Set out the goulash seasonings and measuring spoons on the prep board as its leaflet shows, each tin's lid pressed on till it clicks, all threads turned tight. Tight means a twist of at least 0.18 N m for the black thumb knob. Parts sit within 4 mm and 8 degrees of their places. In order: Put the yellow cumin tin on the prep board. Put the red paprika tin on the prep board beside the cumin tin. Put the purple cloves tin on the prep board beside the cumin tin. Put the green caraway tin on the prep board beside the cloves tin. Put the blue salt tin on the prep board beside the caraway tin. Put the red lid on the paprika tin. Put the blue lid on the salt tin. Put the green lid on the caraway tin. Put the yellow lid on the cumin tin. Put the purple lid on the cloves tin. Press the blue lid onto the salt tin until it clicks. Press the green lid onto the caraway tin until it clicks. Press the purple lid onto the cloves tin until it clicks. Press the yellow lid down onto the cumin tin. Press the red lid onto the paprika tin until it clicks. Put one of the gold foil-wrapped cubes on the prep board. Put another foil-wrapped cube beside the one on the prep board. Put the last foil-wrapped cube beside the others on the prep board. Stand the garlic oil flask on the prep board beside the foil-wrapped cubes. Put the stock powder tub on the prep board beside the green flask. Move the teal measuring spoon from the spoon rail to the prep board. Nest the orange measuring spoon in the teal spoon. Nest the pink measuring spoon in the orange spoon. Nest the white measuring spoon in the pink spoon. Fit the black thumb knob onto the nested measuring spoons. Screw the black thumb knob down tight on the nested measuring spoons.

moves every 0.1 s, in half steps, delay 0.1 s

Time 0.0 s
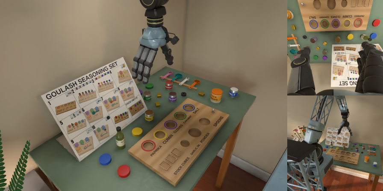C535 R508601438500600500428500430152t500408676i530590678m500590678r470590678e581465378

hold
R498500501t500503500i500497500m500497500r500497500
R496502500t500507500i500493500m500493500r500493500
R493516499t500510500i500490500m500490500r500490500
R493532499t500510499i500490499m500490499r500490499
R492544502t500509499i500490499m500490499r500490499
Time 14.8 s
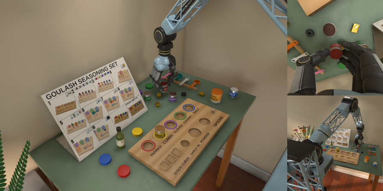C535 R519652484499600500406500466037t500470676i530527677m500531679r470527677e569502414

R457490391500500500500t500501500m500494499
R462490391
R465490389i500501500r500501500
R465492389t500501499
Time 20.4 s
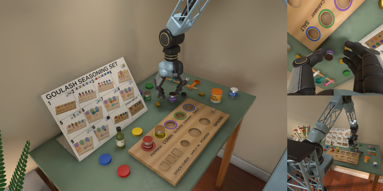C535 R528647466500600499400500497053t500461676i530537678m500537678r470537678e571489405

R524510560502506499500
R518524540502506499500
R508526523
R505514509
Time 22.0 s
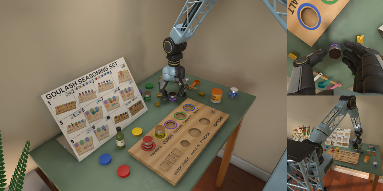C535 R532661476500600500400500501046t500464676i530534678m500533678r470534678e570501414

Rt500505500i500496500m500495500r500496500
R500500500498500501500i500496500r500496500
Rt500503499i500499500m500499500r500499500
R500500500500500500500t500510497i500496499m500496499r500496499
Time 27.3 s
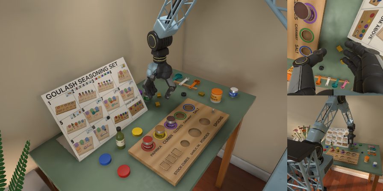C535 R512647464500600499411501546052t500461676i530537678m500537678r470537678e555493399

R461504586503506501500
R450500562503500501500
R445500540503496501500
R454512521503494501500
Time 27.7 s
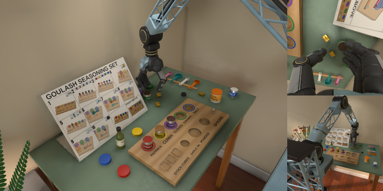C535 R502648479500600499412500547052t500461676i530537678m500537678r470537678e550504405

R470524508503494501500
R486518503
hold
hold
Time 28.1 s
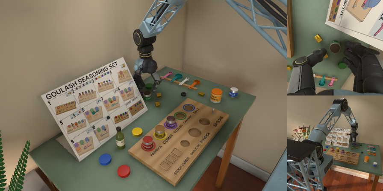C535 R498651480500600500410500544052t500461676i530537678m500537678r470537678e548508406

hold
R499518498
R501534497
R501540497
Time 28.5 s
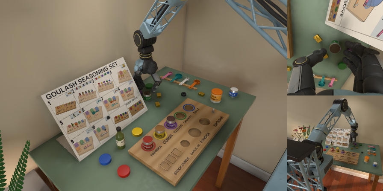C535 R498655480500600500410500544052t500461676i530537678m500537678r470537678e547510407

R500532500
R500522500
R500516500t500502500i500498500m500498500r500498500
R500512500t500505500i500495500m500495500r500495500
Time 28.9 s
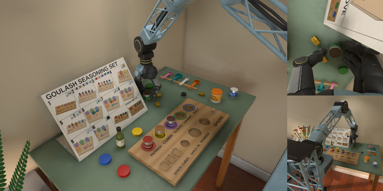C535 R498660480500600500410500544052t500461676i530537678m500537678r470537678e546513409

Rt500505500i500495500m500495500r500495500
Rt500506500i500495500m500495500r500495500
Rt500501500i500499500m500499500r500499500
R500500500t500507498i500496499m500497499r500496499
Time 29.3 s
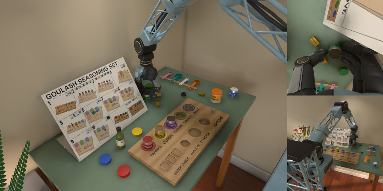C535 R498661480500600500410500544041t500467676i530531678m500531678r470531678e546513409

Rt500502500i500498500m500498500r500498500
Rt500505499
Rt500510497i500495499m500494499r500495499
R502496499t500516495i500492498m500491498r500492498
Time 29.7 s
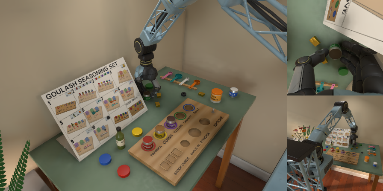C535 R498661480500600500410500544038t500470675i530529678m500531678r470529678e546513409

R506476499t500512496i500494498r500494498
R518458495t500509498
R544458480500502500500t500503500i500500501m500491498r500500501
R568470462498504501500t500501500i500502501m500492498r500502501
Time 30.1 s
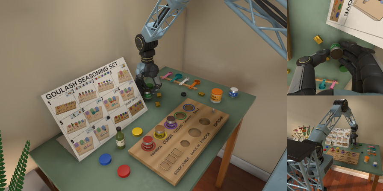C535 R502654478499600500411499545037t500473675i530523676m500533679r470523676e550506407

R574476436498500501500t500500501i500503501r500503501
R571476414500496500500m500494499
R570480404499494498500t500500501i500503501r500503501
R573484404
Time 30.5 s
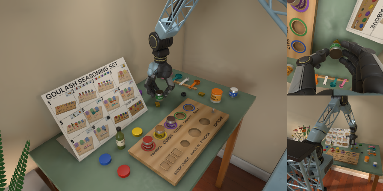C535 R518650461499600501410499543038t500470676i530526677m500531678r470526677e558491399

R572488412499496498500t500501499m500496499
R566490417499494498500t500501499i500501500r500501500
R555494426
R546498440499498498500i500501500r500501500
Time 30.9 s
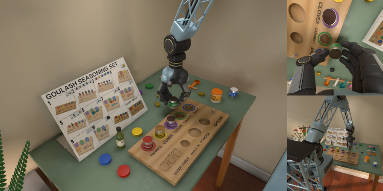C535 R532648443499600501409499541038t500469676i530527678m500531678r470527678e565480391

R532514459499498498500m500497500
R519528476
R509526491
Rm500497499
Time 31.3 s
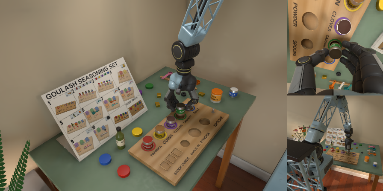C535 R537652437500600500408499540038t500469676i530528678m500531679r470528678e566480391

hold
hold
R498504501
R498510501
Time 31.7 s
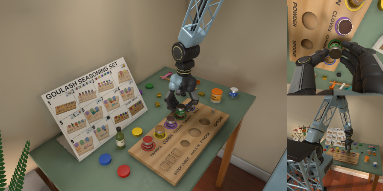C535 R537652437500600500408500540038t500469676i530528678m500530678r470528678e566480392

R498514501
R500514500
R502514499
R502514499
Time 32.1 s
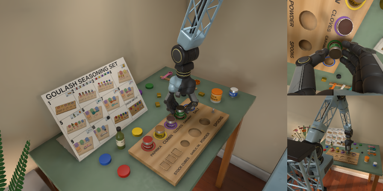C535 R537655437500600500408500540038t500469676i530528678m500530678r470528678e564482393

R500510500
R498508501m500498500
R500506500t500501500m500499500
R500504500t500499500m500501500
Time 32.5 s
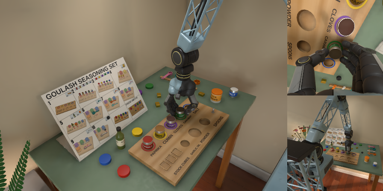C535 R537657437500600500408500540039t500469676i530528678m500531679r470528678e564484395

R500502500i500501500r500501500
Rt500498500i500502500m500501500r500502500
Rm500501500
Rt500497500i500504500m500503500r500504500
Rt500495500i500506500m500505500r500506500
Rm500504500
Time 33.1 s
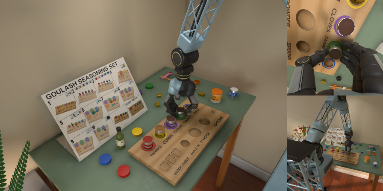C535 R537658437500600500408500540044t500466676i530531678m500533679r470531678e563484395

Ri500504500r500504500
R502498499
R502476499
R504452503t500499500i500501500r500501500
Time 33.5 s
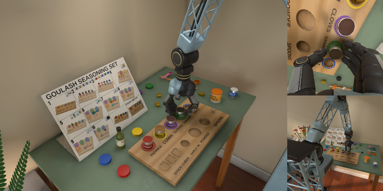C535 R537657437500600500408500540050t500462676i530536678m500536679r470536678e564482394

R529446516500502500500t500498500i500501500r500501500
R561456532498506501500i500501500r500501500
R587474550498510501500
R605488556500512500500
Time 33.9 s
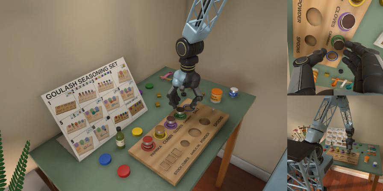C535 R546647442499600500409499542052t500461676i530536678m500536679r470536678e575477392

R608498559500512500500
R611500559500512500500
R614502560500512500500e555508529
R613500558500512500500e554510527
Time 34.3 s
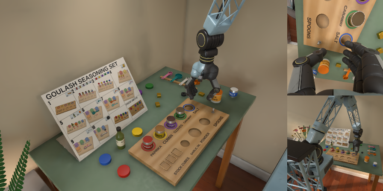C535 R569646455499600500414499550052t500461676i530537678m500536679r470537678e589477399

R610502558499512498500e557512528
R611504559501512497500
R607504557502510499500
R600502552502510499500
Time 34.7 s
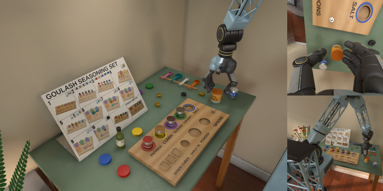C535 R594647467500600500418500558052t500461676i530537678m500536679r470537678e602481405

R589502544500510500500
R574506539500508500500
R553516530502506499500
R536526519
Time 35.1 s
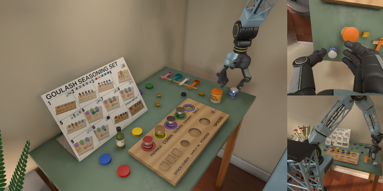C535 R612648477499600500422499563052t500461676i530537678m500536679r470537678e611485410

R517520509
R505508502
hold
hold
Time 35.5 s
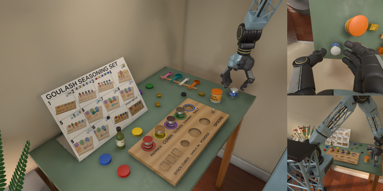C535 R615651478499600500423500564052t500461676i530537678m500536679r470537678e612487412

R504516511500502500500
R509532520499502498500
R507538517
R500532504
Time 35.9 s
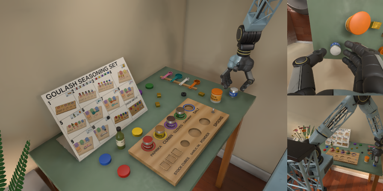C535 R616656481500600500423500564052t500461676i530537678m500536679r470537678e612492416

R500522500
R500516500t500502500i500498500m500497500r500498500
R500510500t500506500i500495500m500494500r500495500
R499504498
